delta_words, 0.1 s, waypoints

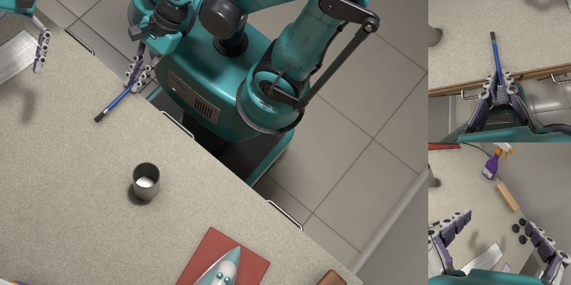R -299 985 505, -19 64 -74, -94 -34 -5, 116. L -67 1221 603, -40 79 -47, -76 0 64, 10. Camera 2080, 9 93 35, 100 -10 0

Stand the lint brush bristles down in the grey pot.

R down 1 tipaway 0 L up 27 near 9 tipnear 3 cw 4 tipright 4 close 9
